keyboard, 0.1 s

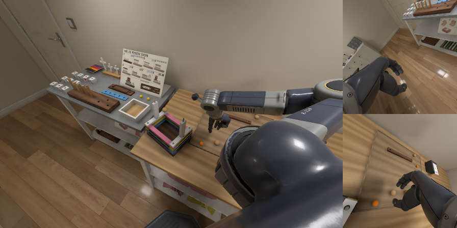R 219 524 401, -4 98 -19, 80 14 58, 37, tips 15 21 124, 24 72 125, 6 73 125, -10 40 66, -21 39 60. L -538 400 -20, 0 100 0, 70 0 -72, 32, tips 15 -23 124, 23 -70 125, 7 -70 125, -10 -40 66, -22 -39 59. Base. Head -34 46. Camera 651, 0 72 69, 100 0 0

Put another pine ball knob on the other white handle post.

R> d10 f17 s6 e4
